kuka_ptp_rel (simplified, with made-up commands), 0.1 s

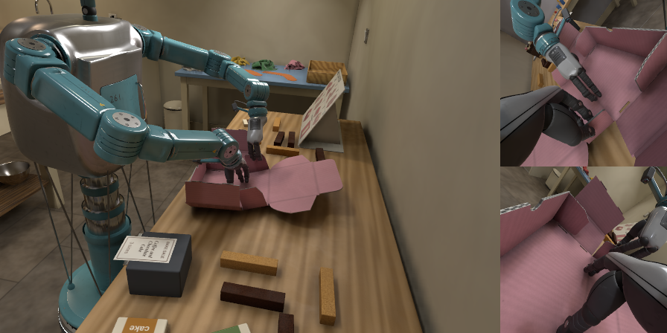R joints 74 22 -94 78 88 -38 -38, 511 -4 14, 14 0 -99, 8 100 2, 96, tips 15 -12 123, 22 106 124, 6 109 124. L joints 78 34 -84 83 84 -56 -41, 543 127 72, 16 19 -97, -12 98 17, 0, tips 16 -37 124, 27 -50 125, 4 -49 125. Torso joints 323. Base. Camera 728 -914 576, -17 87 -46, 97 22 5

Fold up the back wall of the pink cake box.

R: GRIP(89.3)
L: PTP_REL {A1 -0.27, A2 1.16, A3 -0.22, A4 2.78, A5 -1.19, A6 0.18, A7 1.97}
L: SET_thumb({thumb_x 0.8, thumb_y -0.8, thumb_z -0.9})
